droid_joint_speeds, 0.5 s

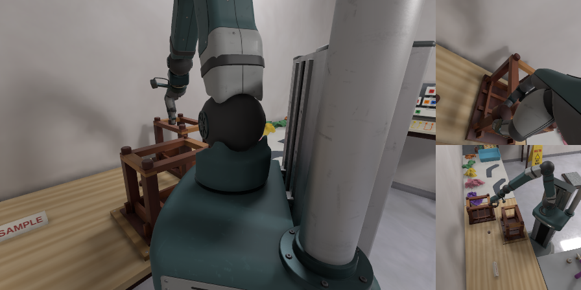R joints 57 9 125 9 0, 340 -399 1088, 1 -1 -100, 55 -84 1, 14, tips 16 27 124, 16 67 125, 7 45 62. Torso joints 701. Base. Camera 18 363 1267, 17 -93 -33, -98 -18 0

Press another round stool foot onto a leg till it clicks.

[0.13, -0.21, 0.42, -0.21, -0.01, 1.00, 0.000, 0.000, 0.000, 0.000, 0.000, 0.000, 0.000, 0.000, 0.000, 0.000, 0.000, 0.000, 0.000]
